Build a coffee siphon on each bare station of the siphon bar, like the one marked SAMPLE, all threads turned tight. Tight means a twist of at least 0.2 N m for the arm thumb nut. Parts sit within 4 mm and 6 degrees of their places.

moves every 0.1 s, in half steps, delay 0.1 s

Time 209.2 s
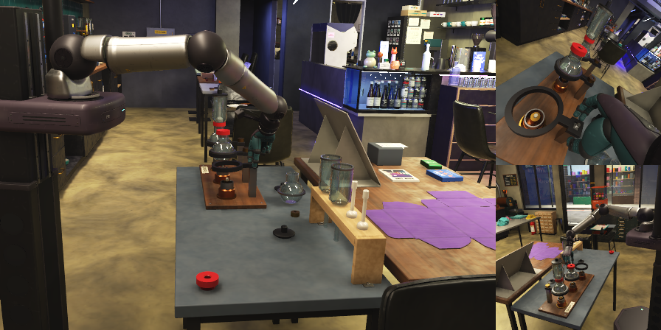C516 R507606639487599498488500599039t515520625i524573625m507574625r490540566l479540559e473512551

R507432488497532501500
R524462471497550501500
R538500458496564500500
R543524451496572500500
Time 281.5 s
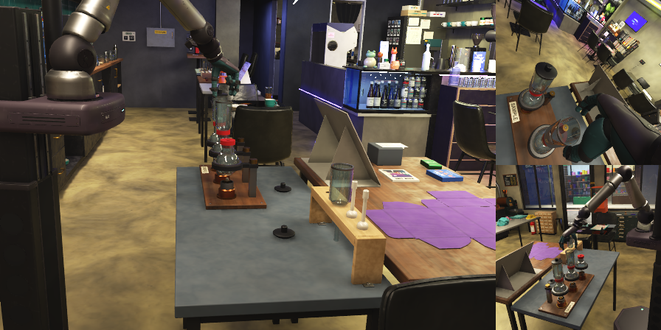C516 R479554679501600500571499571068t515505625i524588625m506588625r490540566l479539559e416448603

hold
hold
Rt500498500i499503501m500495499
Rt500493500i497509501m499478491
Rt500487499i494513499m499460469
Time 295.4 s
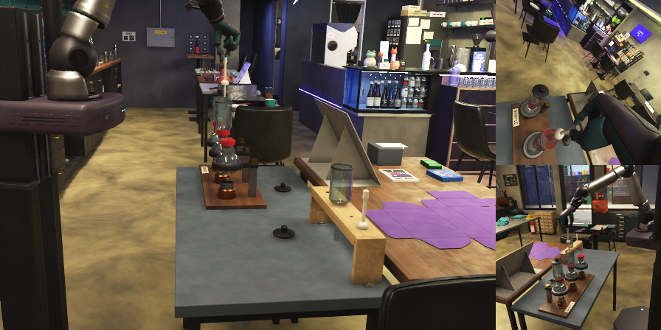C516 R479523679502600500563499578001t516535624i516558625m506544565r490542558l478541552e418442585

R495508496496500498500
R493514495
R493520497496500498500
R497532497
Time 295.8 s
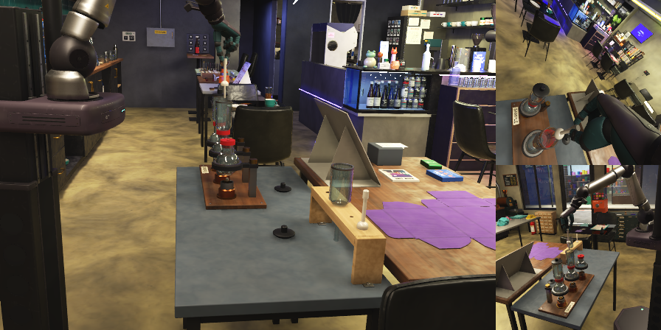C516 R479524679502600498563500578001t516535624i516558625m506544565r490542558l478541552e418442586

R497554497
R497576497
R496592498
R499594497
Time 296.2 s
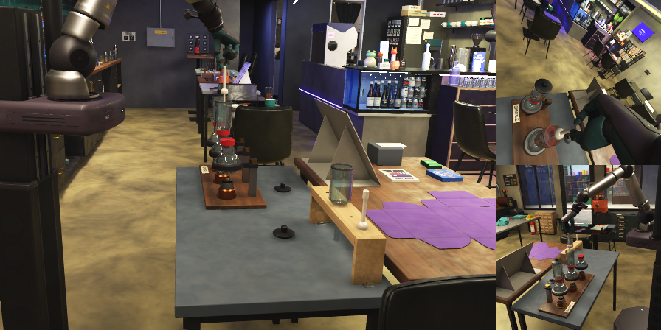C516 R479534679502600497563500578001t516535624i516558625m506544565r490542558l478541552e420444589

R496586498
R497570497
R497550497
R497536497
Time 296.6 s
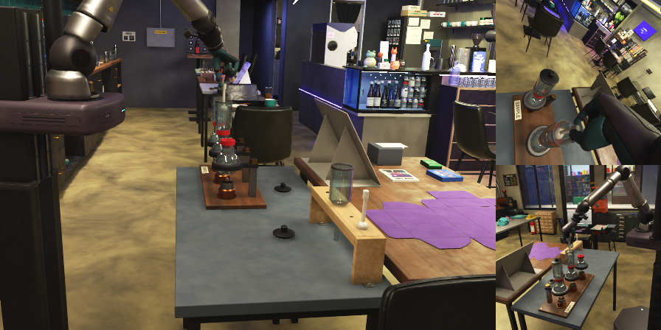C516 R479548679502600497563501578001t516535624i516558625m506544565r490542558l478541552e423447594

R498526499
R499522497
R496522498
R496524498
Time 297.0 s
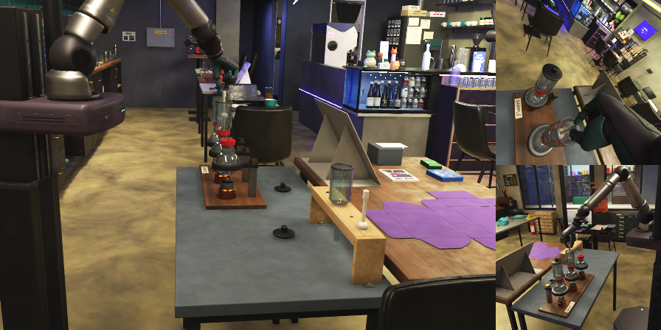C516 R479553679502600498563500578001t516535624i516558625m506544565r490542558l478541552e424449596

R496528498
R499530497
R499530497
R497526497
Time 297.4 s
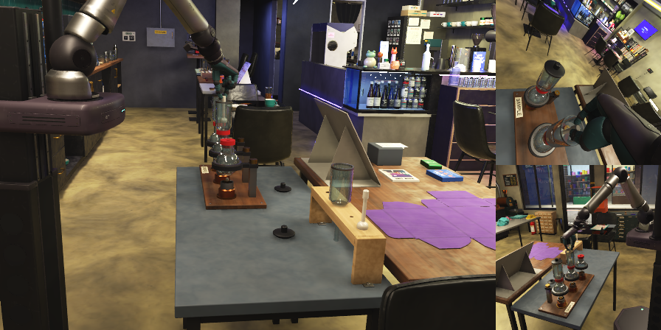C516 R479558679502600497563500578001t516535624i516558625m506544565r490542558l478541552e425451599

R497518497
R497512497t500503499i500497499
Rt500501500i500499500
Rt500498500i500502500
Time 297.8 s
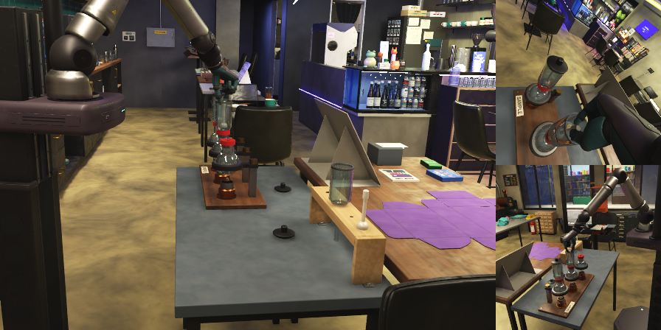C516 R479561679502600498563500578002t516535624i516559625m506544565r490542558l478541552e425451601

Rt500497500i500503500
R498498499
Rt500498500m500500502r500500502l500500502
Rt500498500
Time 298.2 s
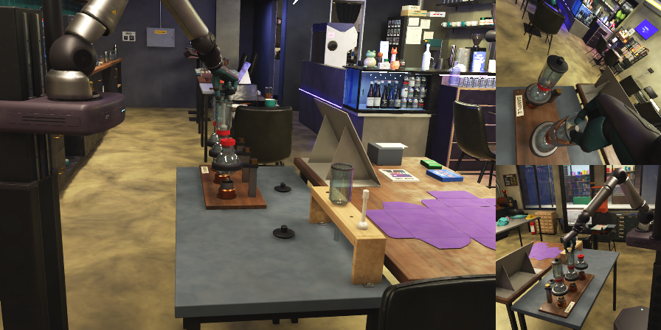C516 R479561679503600498563500578005t515533624i516561625m506544565r490542558l478541552e425452601

Rt500498500r500499501
Rt500497500l500499500
Ri499502500
Rt500497501
Rt500497501
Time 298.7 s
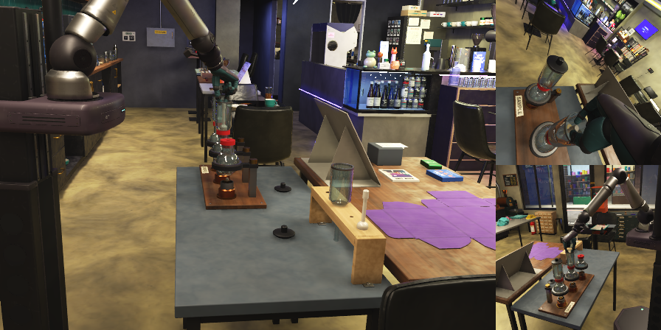C516 R479561679503600498563500578005t515532624i516560625m507544567r490541559l478540554e425452601

Rt500497501
R497496497t500497501
R497484497t500496501i499503501
R497468497t500490500i499510501m500500502r500500501l501500501
R498440499t500489500i499510501m500499503r500499503l501500502
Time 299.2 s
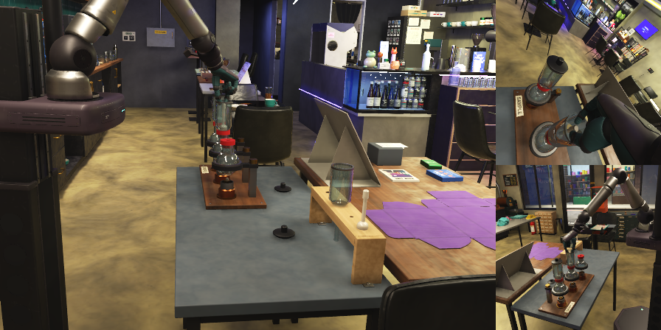C516 R479560679502600497563500578009t515530625i515563625m507544567r490541559l478540554e425451600

R503422497500502500500t500491500i500506500m500499505r500498503
R529440493t500497500r500498503l500500502
R559476489500504500500t500502500i500499500r500500502
R587524486500504500500t500503500i500499500m500500502r500501503l500500502
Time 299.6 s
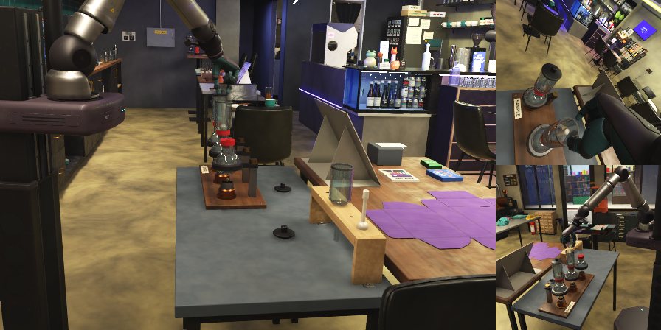C516 R481550679503600498563500577021t515521625i515570626m507543572r490539563l478540556e425449595

R601556483502506501500t500503500r500500502
R604576482502506501500m500501502r500500502l500500502
R604582482502508501500
R601584483502508501500
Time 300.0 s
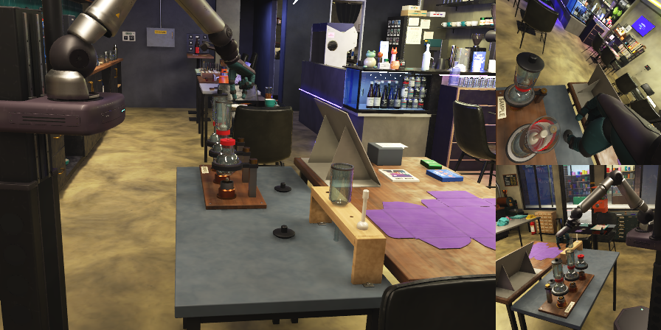C516 R498559676502600498566501575017t515524625i515570626m507543574r490540566l478540559e438458597

R599586484502508501500l501499501
R594590485503508499500
R590594483503508499500
R583600484
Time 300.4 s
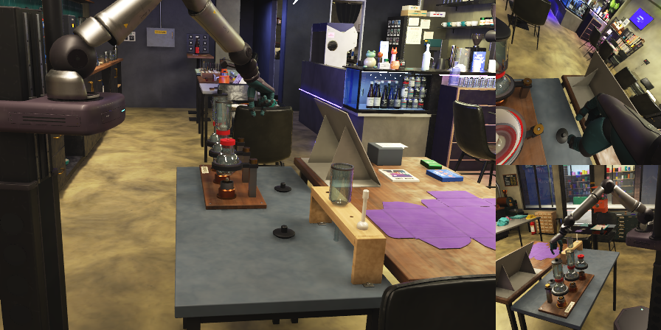C516 R514574674501600498569501572018t515524625i515570626m507544574r490540566l479539560e451472598

R576606485500506500500
R569612487500508500500
R562616488503508499500
R551622489503508499500
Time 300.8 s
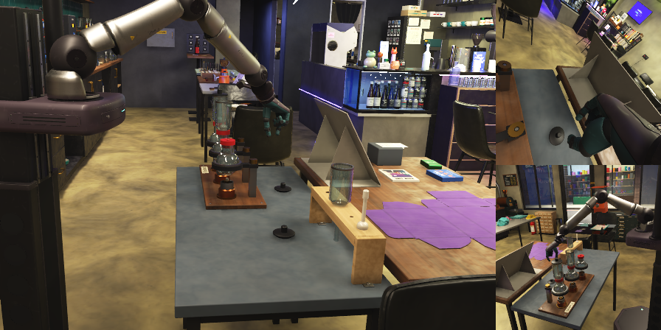C516 R528592672500600498572501570017t515524625i515570626m507544574r490540566l479539560e460490600

R541624492503506499500
R529624493
R519618495501504498500
R511600496501504498500
